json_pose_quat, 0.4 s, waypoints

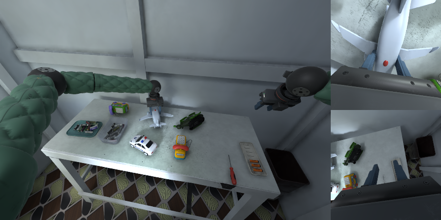R 677 -339 315, 51 0 -86, 0 -100 0, 42. L 859 204 54, -2 0 -100, -34 94 1, 51. Base. Head 9 39. Camera 148 12 684, 76 13 -64, 16 -99 0
{"right": {"position": [0.677, -0.339, 0.315], "rotation": [0.000, -0.965, -0.001, -0.262], "gripper": 0.042}, "left": {"position": [0.859, 0.204, 0.054], "rotation": [0.010, 0.175, -0.985, -0.003], "gripper": 0.051}, "base": [0.000, 0.000, 0.000], "head": [0.164, 0.681]}

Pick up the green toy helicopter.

{"left": {"position": [0.859, 0.204, 0.050], "rotation": [0.010, 0.175, -0.985, -0.002], "gripper": 0.041}, "base": [0.000, 0.000, 0.001]}
